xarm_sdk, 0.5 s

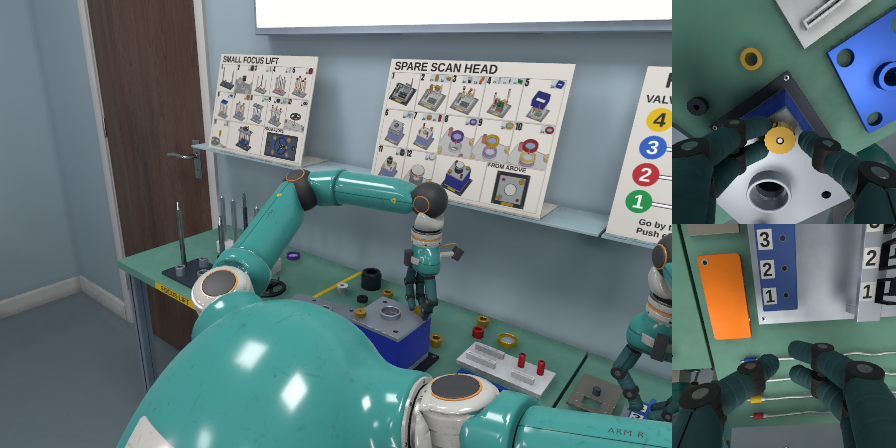R 367 -402 157, 1 0 -100, -1 -100 0, 7, tips 0 -13 146, 12 12 147, -12 12 147. L 440 20 131, 0 0 -100, -61 -79 0, 23, tips 0 21 145, 12 -19 146, -12 -20 146. Base. Camera -383 -443 651, 72 61 -34, 65 -76 0
right.set_servo_cartesian([367.2, -401.8, 156.9, -179.9, -0.4, -0.6])
right.set_gripper_position(49)
right.move_thumb(0.0, -12.7, 145.6)
right.move_index(11.5, 11.6, 147.0)
right.move_middle(-11.5, 11.7, 147.0)
left.set_servo_cartesian([439.7, 20.4, 131.0, 180.0, 0.2, -37.6])
left.set_gripper_position(156)
left.move_thumb(0.0, 20.6, 145.3)
left.move_index(11.5, -19.1, 146.1)
left.move_middle(-11.5, -20.2, 146.2)
base.move(0.0, 0.0, 0.0)

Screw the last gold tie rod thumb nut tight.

right.set_servo_cartesian([367.1, -401.8, 157.0, -179.9, -0.4, -0.6])
right.set_gripper_position(50)
right.move_thumb(0.0, -12.8, 145.6)
right.move_index(11.5, 11.1, 147.0)
right.move_middle(-11.5, 12.2, 147.1)
left.set_servo_cartesian([442.0, 20.2, 131.3, 180.0, 0.3, 28.0])
left.set_gripper_position(148)
left.move_thumb(0.0, 20.0, 145.2)
left.move_index(11.5, -17.7, 145.9)
left.move_middle(-11.5, -19.2, 146.1)
